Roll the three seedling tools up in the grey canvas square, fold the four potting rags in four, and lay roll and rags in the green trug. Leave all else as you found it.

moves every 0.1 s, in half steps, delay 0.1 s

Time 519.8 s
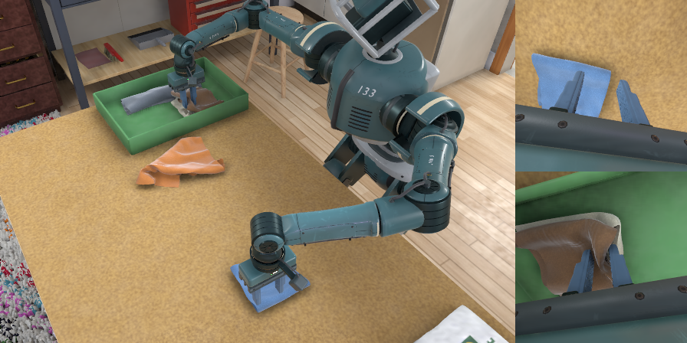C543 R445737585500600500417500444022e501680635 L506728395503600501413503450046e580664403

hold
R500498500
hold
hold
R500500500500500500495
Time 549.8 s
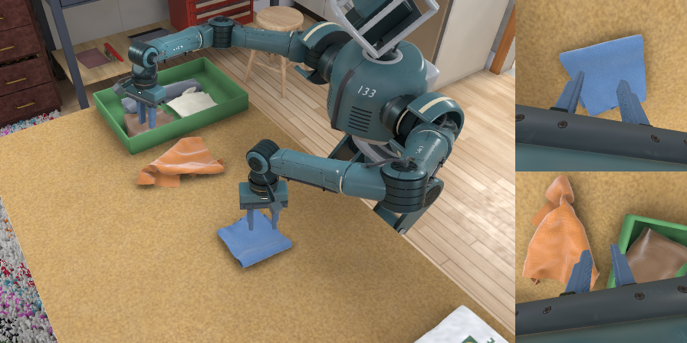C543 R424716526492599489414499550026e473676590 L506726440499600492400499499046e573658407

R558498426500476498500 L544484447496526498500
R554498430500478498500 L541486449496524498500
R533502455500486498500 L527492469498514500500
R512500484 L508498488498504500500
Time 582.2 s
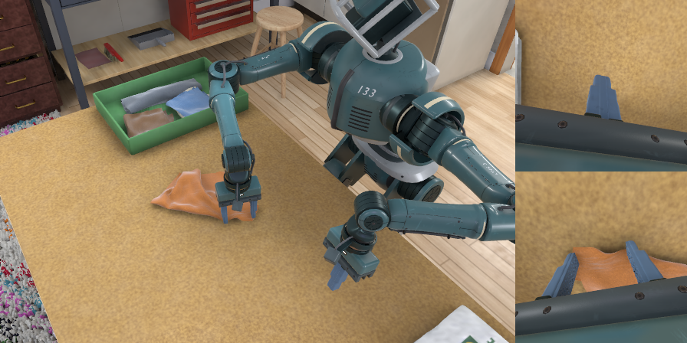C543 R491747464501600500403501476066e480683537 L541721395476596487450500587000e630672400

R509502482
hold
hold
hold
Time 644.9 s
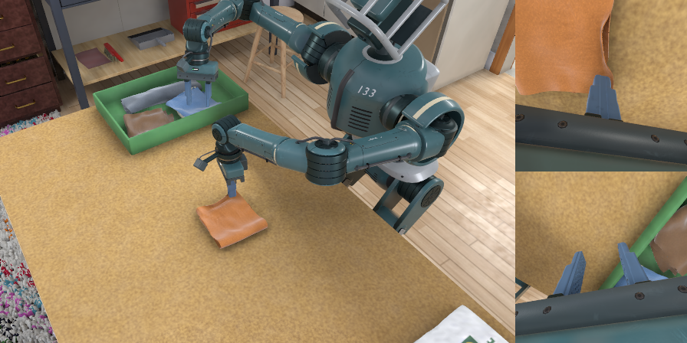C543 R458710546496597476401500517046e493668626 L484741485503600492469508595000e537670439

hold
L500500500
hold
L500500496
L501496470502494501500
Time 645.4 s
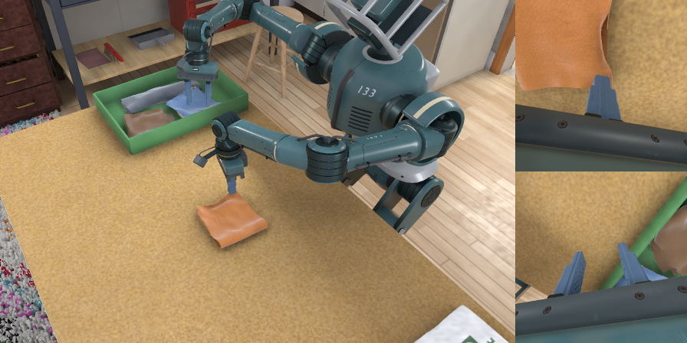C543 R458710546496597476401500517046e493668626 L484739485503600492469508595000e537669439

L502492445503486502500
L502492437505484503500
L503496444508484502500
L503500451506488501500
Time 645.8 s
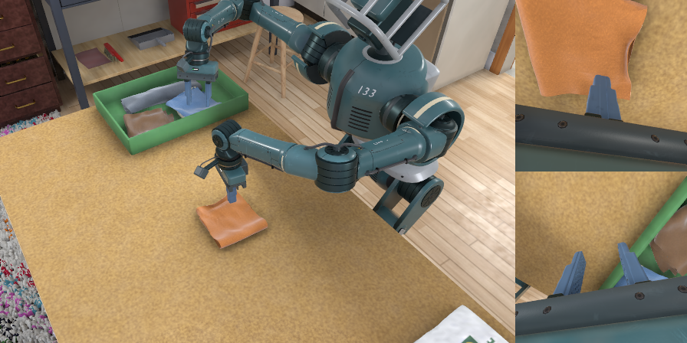C543 R458710546496597476401500517046e493668626 L484738474502600496461505592000e542668432

L504506454503490502500
L503510458502492501500
L503514463502492501500
L503516471502492501500
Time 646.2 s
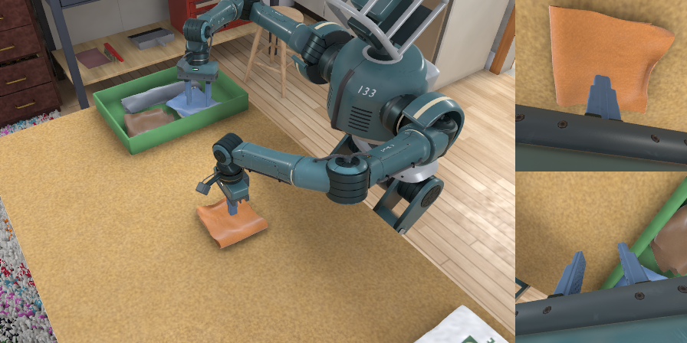C543 R458710546496597476401500517046e493668626 L485740463501600499453501588000e547670424

L505516480502494501500
L504516489502496501500
L501516494
L499516497
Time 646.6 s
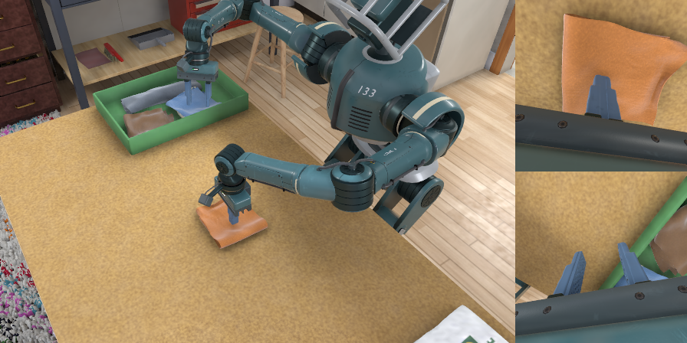C543 R458710546496597476401500517046e493668626 L486743460500600500450500587000e549672422

L501514498
L501512498
L502510497
L502506497
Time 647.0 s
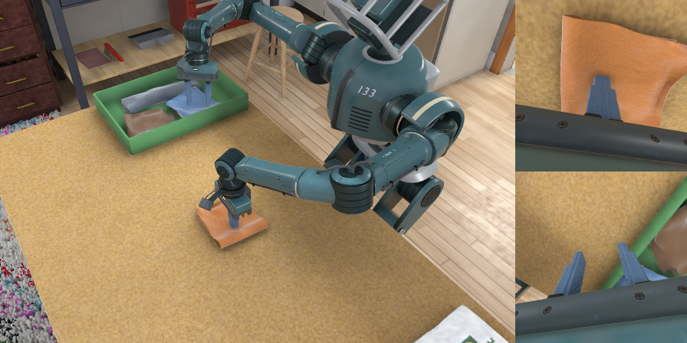C543 R458710546496597476401500517046e493668626 L486746460500600500450500587000e549673422

L503502495
L504500493
L504500493
L505500491
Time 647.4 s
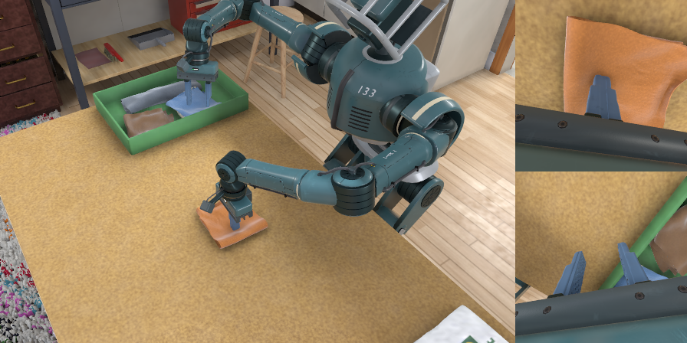C543 R458710546496597476401500517046e493668626 L486746458500600500450500587000e550673421

L506500490
L506500490
L506500490
L504500493
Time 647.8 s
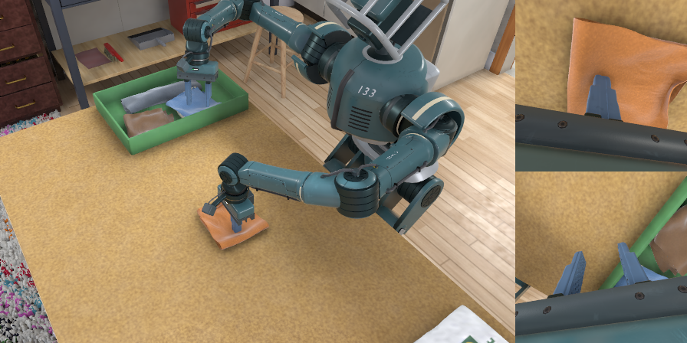C543 R458710546496597476401500517046e493668626 L488746456500600500450500587000e551673420

hold
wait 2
L501500498
L502502497
L503502495
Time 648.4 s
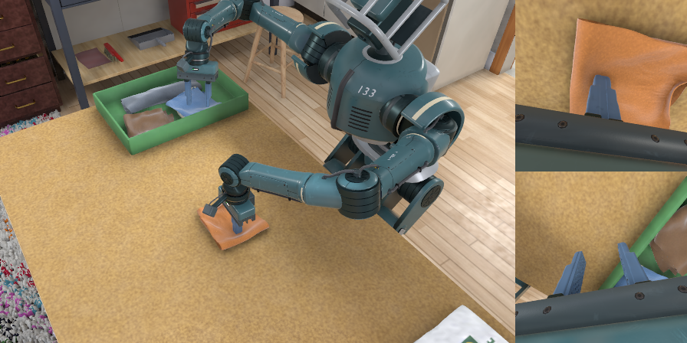C543 R458710546496597476401500517046e493668626 L488746456500600500450500587000e552673419

L505502496
L503500495
L504500493
L504500493
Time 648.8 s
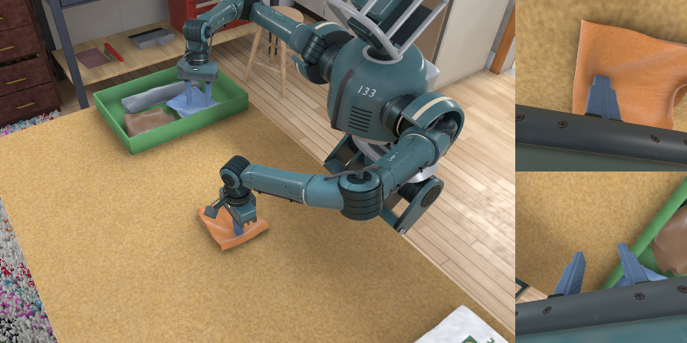C543 R458710546496597476401500517046e493668626 L489747454500600500450500587000e553673418

L504500493
L504500493
L505500491
hold
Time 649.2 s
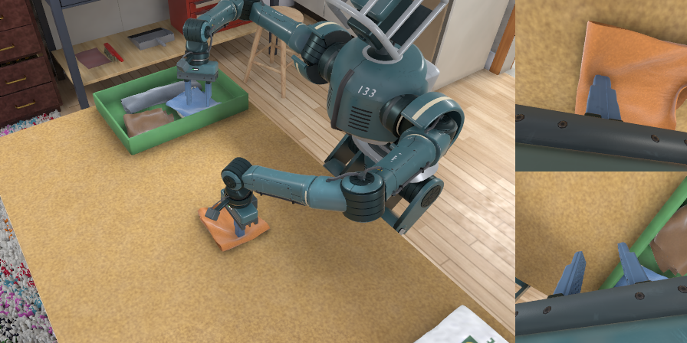C543 R458710546496597476401500517046e493668626 L490747453500600500450500587000e554673417

hold
hold
L500498500500500500540
R502502497500498500500 L500492500500500500540
R502502492500494500500 L500482500500500500540
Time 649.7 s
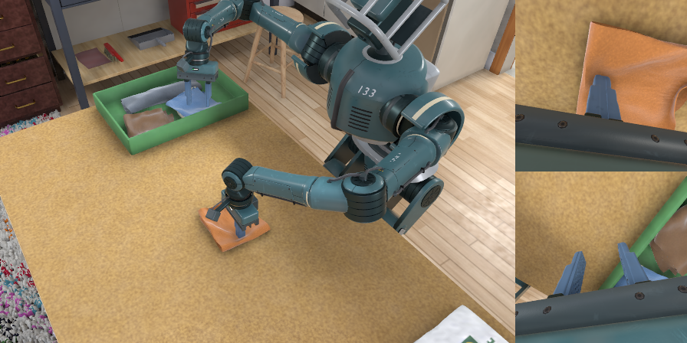C543 R458710546496597476401500517046e493668626 L490746452500600500450500587000e554673416

R502502485503492499500 L500478500500500500540
R502502480503492499500 L500478500500500500540
R505504475502492501500 L501478498500500500540e502482501
R504504472500492500500 L504476498500500500540
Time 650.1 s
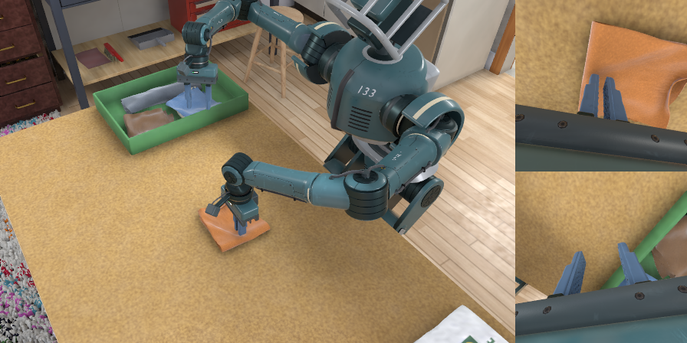C543 R459710541497597477401500511046e490666622 L490741452500600500450500587017e555670416

R507506465501490498500 L507476492499500502540
R507508456504486498500 L513476482497500505533
R509510445505484499500 L523474467496500507500
R509510436503484499500e470476444 L535472456497500505500
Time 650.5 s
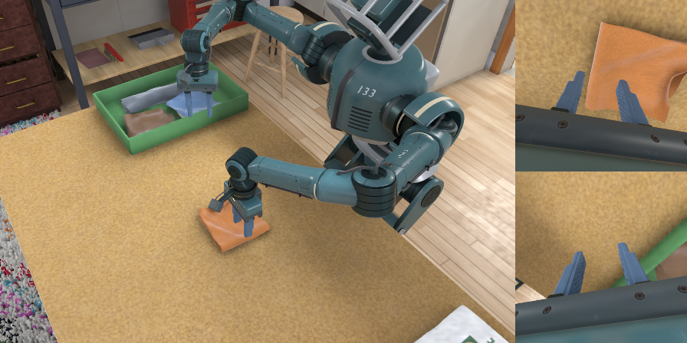C543 R460712532501598480400501501046e485663614 L493735448497600498450500587053e560666413

R510512427503482499500 L545474445497500505500
R510514423503482499500 L550474441496500507500
R512516419504484498500 L554474439497500505500
R512518419504484498500 L555474437497500505500
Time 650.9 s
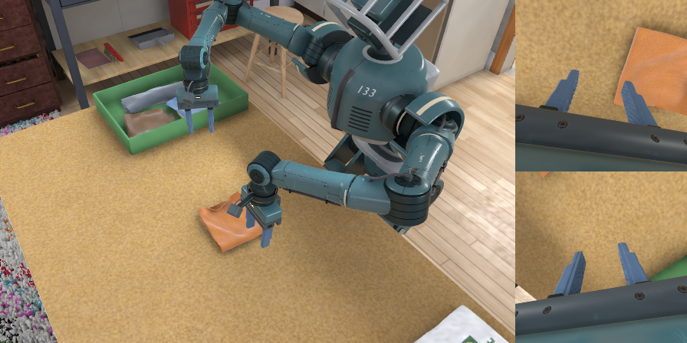C543 R463715515505598483401503488046e478659598 L504729435492600495450500587059e575664404

R511518421503484499500 L552478442497500505500
R514516425503484499500 L549478447497500505500
R512516431503486499500e490496425 L548480454497500505500
R511518433502486501500e495496428 L546482457497500505500
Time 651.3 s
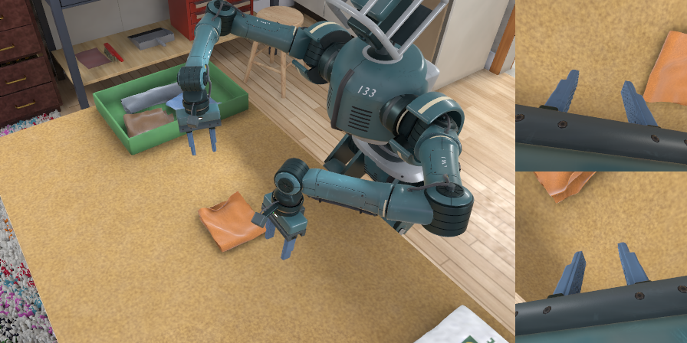C543 R465718500507599486403504477046e474659584 L513725424488599493450500587059e588664400

R510518434503486502500 L545484462497500505500
R511518437503488502500 L544482463497500505500e563500495
R512520435502488501500 L546482464497500505500
R512522435502488501500 L548484465497500505500
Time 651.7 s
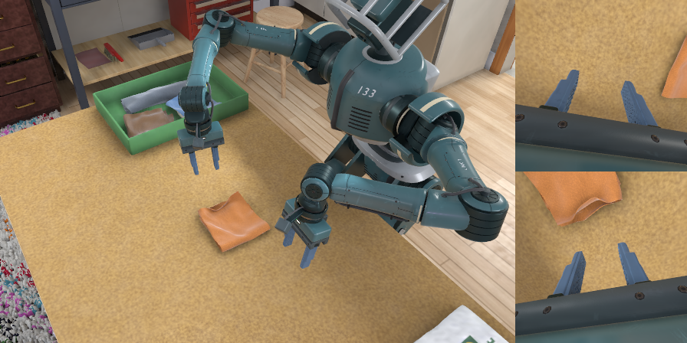C543 R468723486508599489405504468046e474659568 L523721416483598491450500587059e603664398

R512522435504486500500 L547486467497500505500
R511522437504486500500 L548486470497500505500
R513522438503488502500 L548486470497500505500
R513522438503488502500 L549486471497500505500
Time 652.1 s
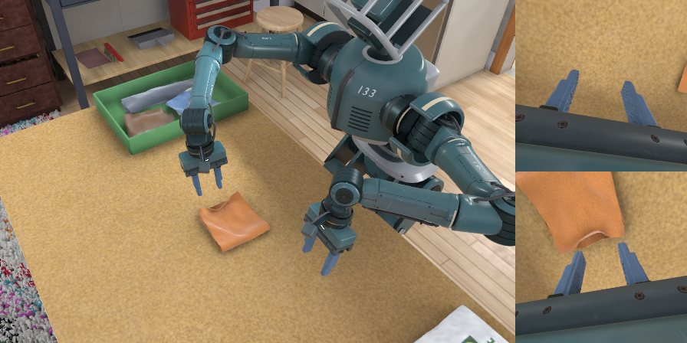C543 R470728472509599493409505458046e476663551 L534718408479597489450500587059e617668398

R513524438502486501500 L550490473498500503500
R512524443502488501500 L546492476498500503500
R508514466502492501500 L530494485
R502504489
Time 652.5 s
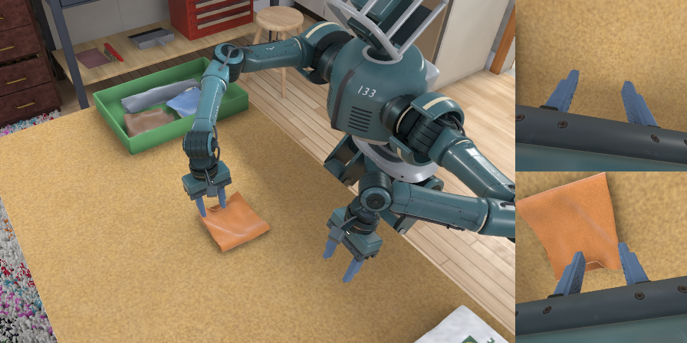C543 R473733459509600497413506450046e481668536 L544715403476596487450499587059e631673401

hold
R500500500
hold
hold
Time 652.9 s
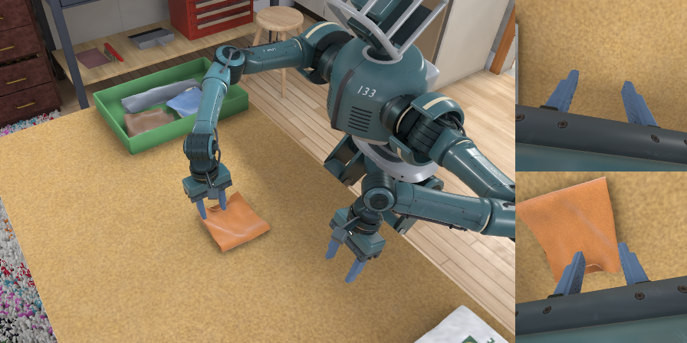C543 R473733459508600497414506450046e482669534 L545715402476596487450500587059e632674401

hold
R498498499
hold
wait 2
R501520494503500502500
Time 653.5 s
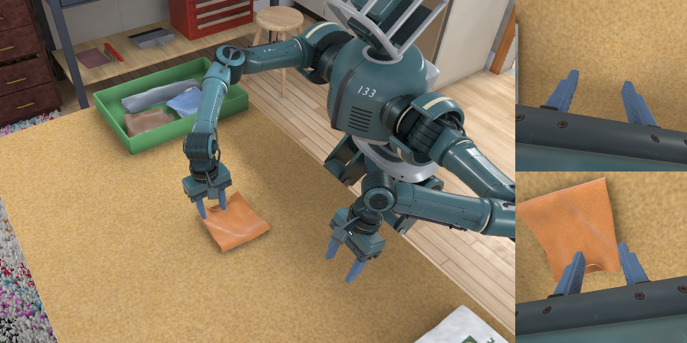C543 R473732459508600497414505450046e482669534 L545715403476596487450500587059e632674401

R504540486507500504500
R505544487509500505500
R502536492507500504500
R500530496
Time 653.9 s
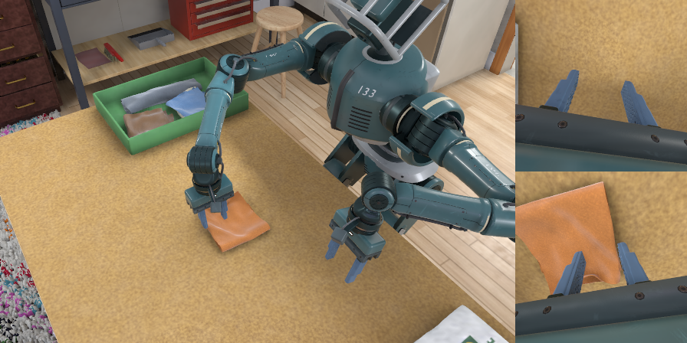C543 R474741456505600502413506450046e486673528 L545715402476596487450500587059e632674401

R501526498502500501500
R500520500
R500516500
R500512500
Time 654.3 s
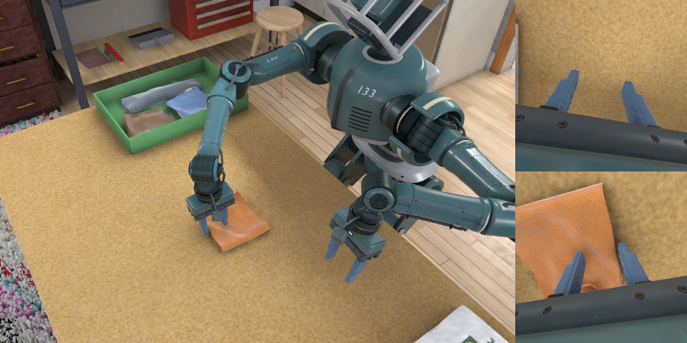C543 R474745456505600503413506450046e486676527 L545715403476596487450500587059e632674401

R500510500
R500508500
hold
R500502500
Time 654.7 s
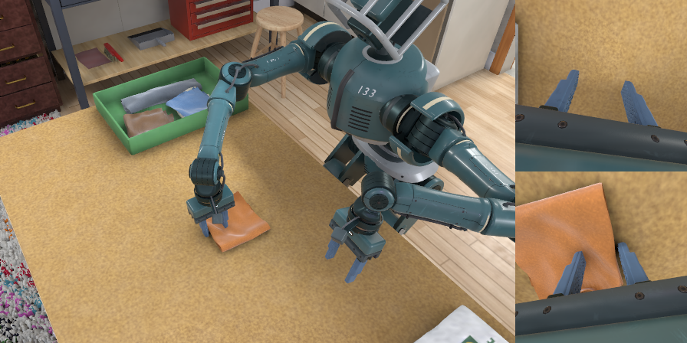C543 R474747456505600503413506450046e486677527 L545715403476596487450500587059e632674401

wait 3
R500502500500500500497
R502502501
R502500501499500502497
R502502501
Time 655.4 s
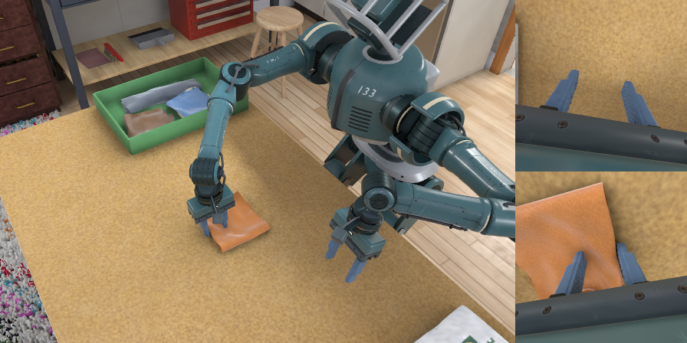C543 R474747456505600503413505450040e486677527 L545715403476596487450500587059e632674401

R502502501500500500497
hold
R502502501500500500497
hold
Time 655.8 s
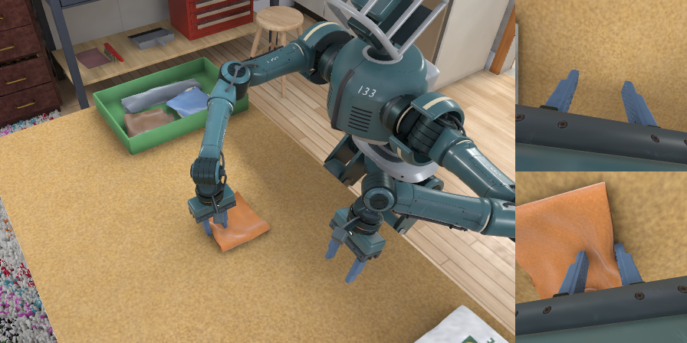C543 R475747456505600503413506450034e486676527 L545715403476596487450500587059e632674401

R502502501500500500497
hold
R502502501500500500497
R502502501
